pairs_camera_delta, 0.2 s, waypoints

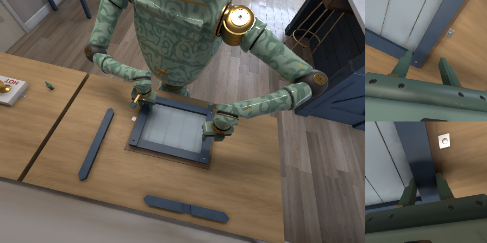R -188 -73 864, -11 47 88, -97 -23 1, 39. L 125 73 731, -11 46 88, 99 -3 14, 56. Base. Camera 794, 10 -45 -89

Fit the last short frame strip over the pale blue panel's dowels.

R: position x=+0 y=+2 z=+5 rotation rx=+0.0 ry=+0.2 rz=+0.4 grip=-15 | L: position x=+0 y=+0 z=+0 | base forward=+0 left=+0 turn_left=+0.0
